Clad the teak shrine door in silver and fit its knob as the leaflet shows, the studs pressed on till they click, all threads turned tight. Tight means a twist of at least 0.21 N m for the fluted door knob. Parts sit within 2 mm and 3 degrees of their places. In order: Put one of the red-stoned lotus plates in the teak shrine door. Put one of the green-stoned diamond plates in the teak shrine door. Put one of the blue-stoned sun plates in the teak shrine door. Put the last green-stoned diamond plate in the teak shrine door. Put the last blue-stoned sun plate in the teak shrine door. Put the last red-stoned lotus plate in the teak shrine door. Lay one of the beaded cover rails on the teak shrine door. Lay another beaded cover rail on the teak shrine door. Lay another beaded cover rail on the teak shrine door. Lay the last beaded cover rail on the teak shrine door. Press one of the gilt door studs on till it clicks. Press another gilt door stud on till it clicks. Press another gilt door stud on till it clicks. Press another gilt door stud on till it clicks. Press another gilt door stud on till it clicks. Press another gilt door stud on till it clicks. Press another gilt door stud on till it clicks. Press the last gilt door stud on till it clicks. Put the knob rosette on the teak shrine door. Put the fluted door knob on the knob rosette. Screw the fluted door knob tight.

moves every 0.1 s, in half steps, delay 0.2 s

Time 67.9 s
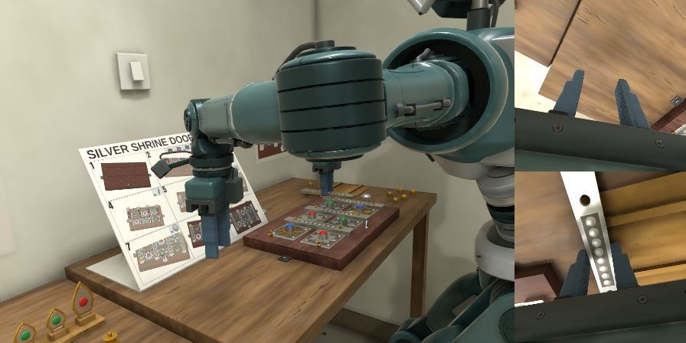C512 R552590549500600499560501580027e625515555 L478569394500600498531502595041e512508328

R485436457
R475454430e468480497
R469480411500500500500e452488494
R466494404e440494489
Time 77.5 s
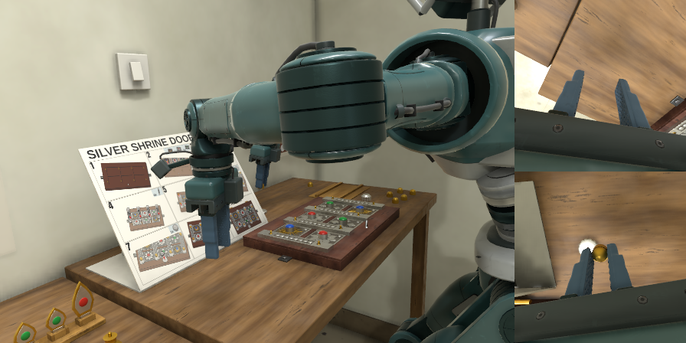C512 R502576523483598507547501588019e584511540 L478569394500600499531502595041e512508328

R514502402
R501502401
R493502402
R490502400
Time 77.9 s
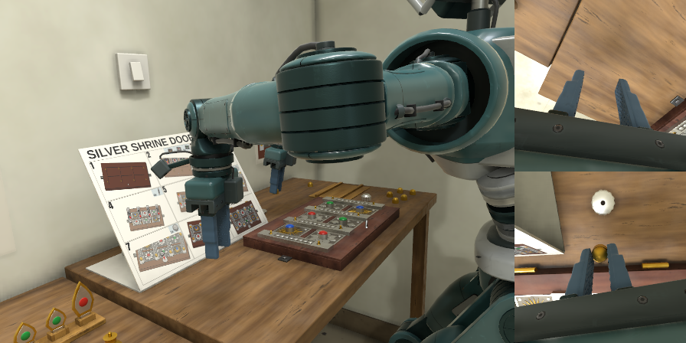C512 R508576506484599507547501588019e582511538 L478569394500600498531502595041e512508328

R489502401
R489500401
R489500401
R489500403
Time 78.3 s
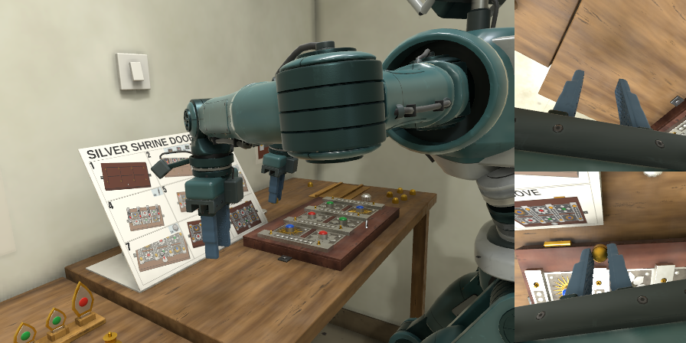C512 R505576481485599507547501588019e569511525 L478569394500600498531502595041e512508328

R488504405501498502500
R490508411
R494518439
R497524470
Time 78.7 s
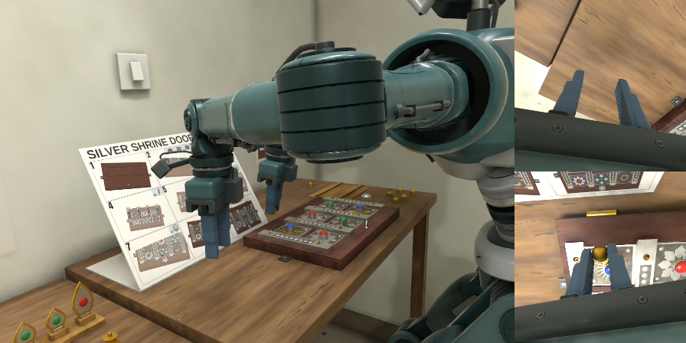C512 R503576460485599507546501589019e560513510 L478569394500600498531502595041e512508328

R499516490
hold
hold
hold
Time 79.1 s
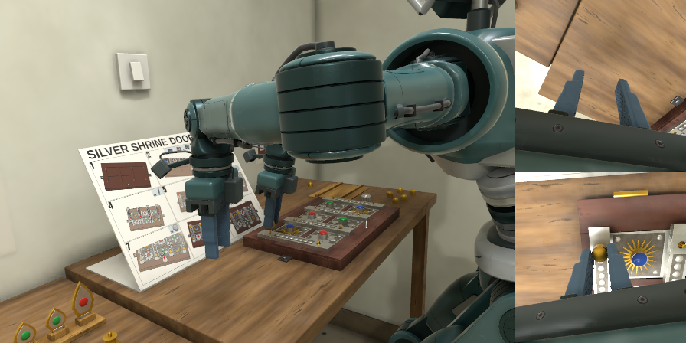C512 R502580453484599507546501589019e559514506 L478569394500600498531502595041e512508328

R499506502
R499512502
R498516501
R498518501
R500518500
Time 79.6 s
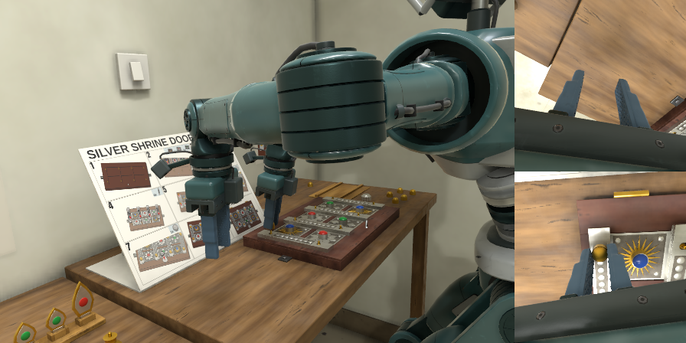C512 R502581454484599507546501589019e559515506 L478569394500600498531502595041e512508328

R500520500
R498520501
R498520501
hold
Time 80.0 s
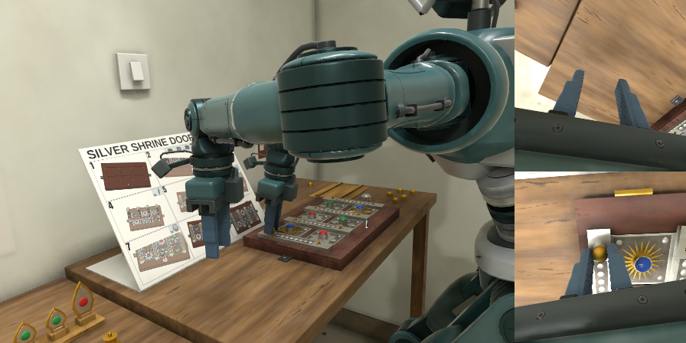C512 R502584454484598507546501589019e559517506 L478569394499600498531502595041e512508328

R499518502
R499506502
R498496501
R498494501
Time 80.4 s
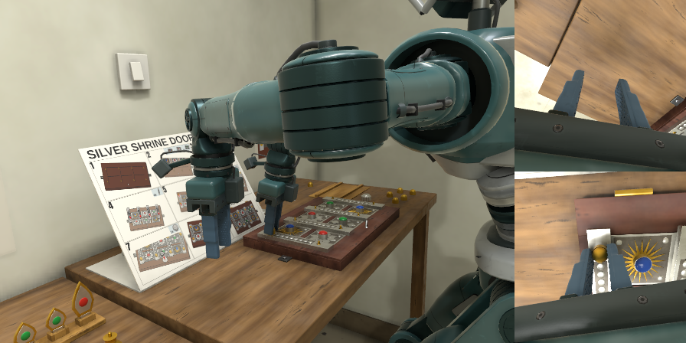C512 R502584454484598507546501589019e559517506 L478569394499600498531502595041e512508328

hold
hold
hold
R498494501500500500512
L500500500
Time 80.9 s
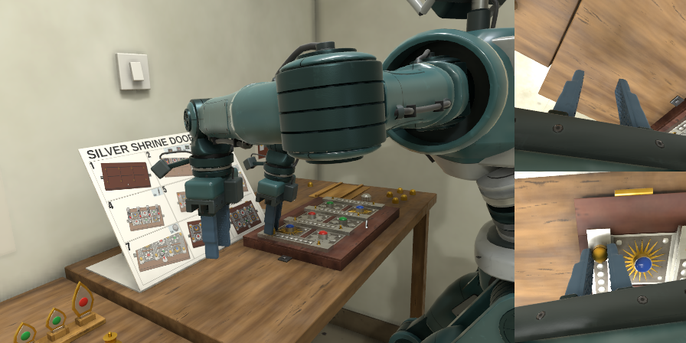C512 R502584454485599506546501589019e559517506 L478569394500600498531502595041e512508328

hold
hold
R500496500
R501482502
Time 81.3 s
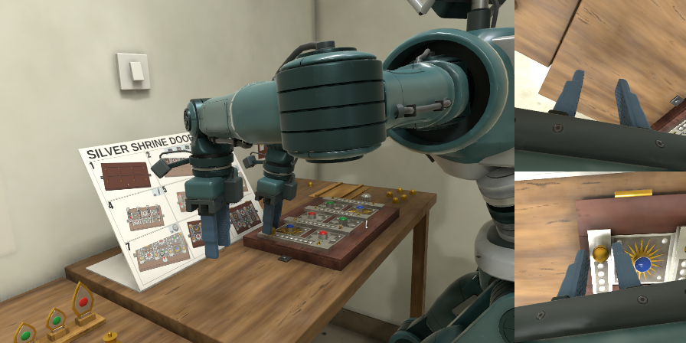C512 R502583454485599506546501589031e559516506 L478569394500600498531502595041e512508328

R502468508500500500504
R508470533501502502500
R515478562
R521490590501504504500
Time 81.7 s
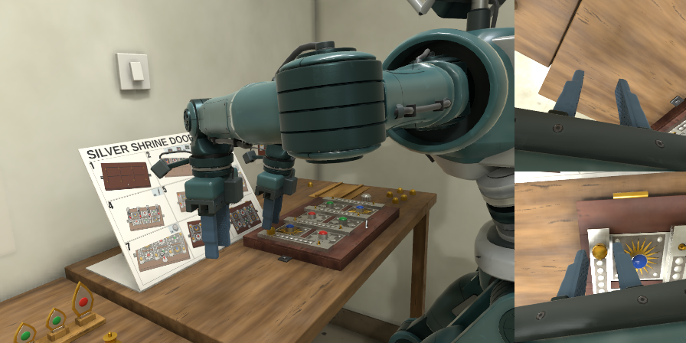C512 R502580454484599506546501589035e559514507 L478569394500600498531502595041e512508328

R523496602504504507500
R524498606507504508500
R522500606506506506500
R516500608507506508500
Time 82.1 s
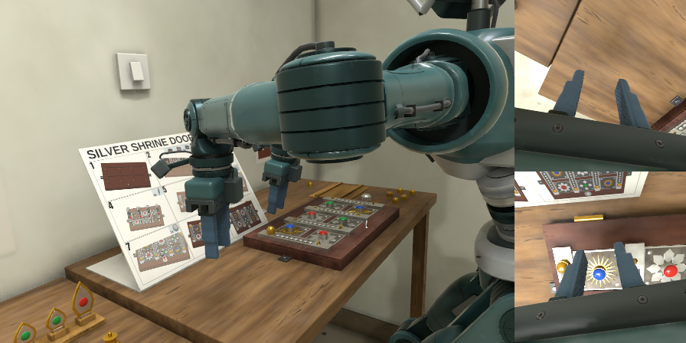C512 R506577472481598509548502588035e567511522 L478569394500600499531502595041e512508328

R508500608505506511500
R498498609507506510500
R488498610507506510500
R476498606507506510500
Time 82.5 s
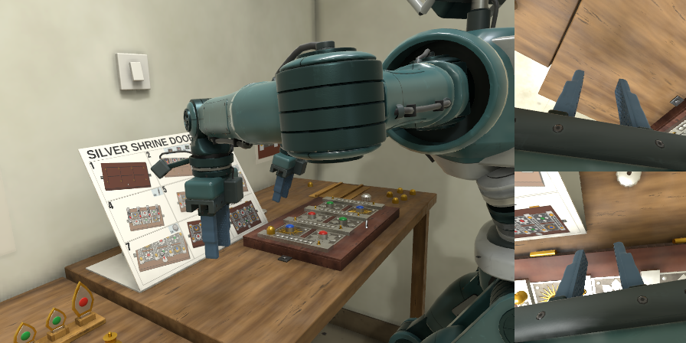C512 R510576496474596514552501586035e580509537 L478569394500600499531501595041e512508328

R467500604507506510500
R455500599507506510500
R446498598507506510500
R443496593505506509500
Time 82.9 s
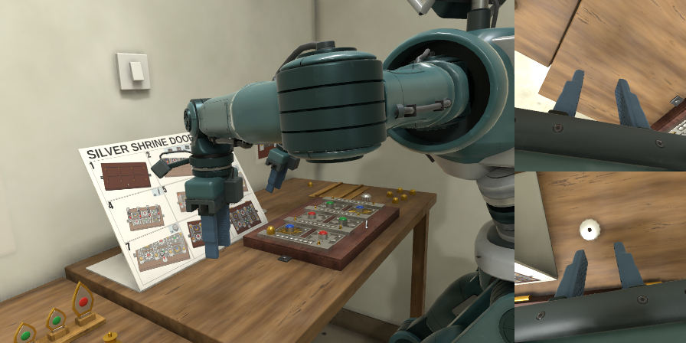C512 R504576523467592522556501583035e589509543 L478569394500600499531502595041e512508328

R442498591505506509500
R443504588505504509500
R447510581504504507500
R464520553
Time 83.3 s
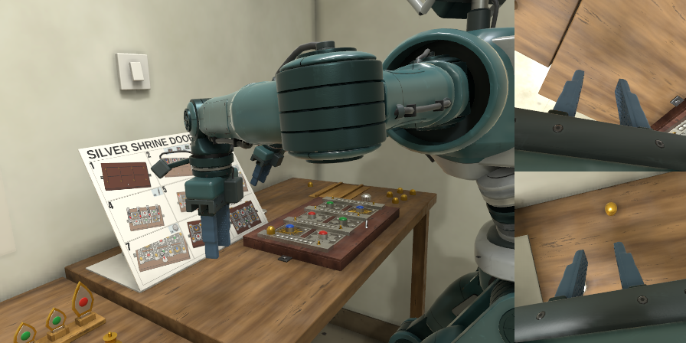C512 R493576542462589526559501581035e586511541 L478569394500600498531502595041e512508328

R482530524
R492520507501500502500
hold
R499500498
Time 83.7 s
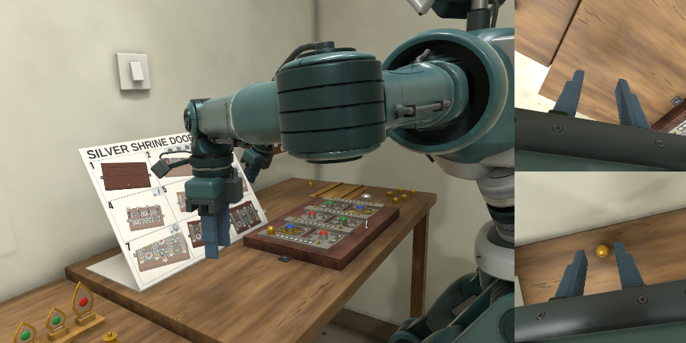C512 R486581555460587529561501579035e581516537 L478569394500600498531502595041e512508328

hold
R500502500
R499510498
R499522498
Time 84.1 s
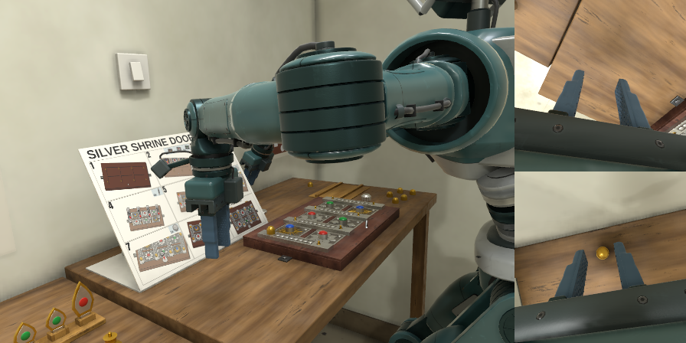C512 R485581555460587529561502579035e581516537 L478569394500600498531502595041e512508328

R499538498
R498548499502500501500
R499540498
R500526500500500500500
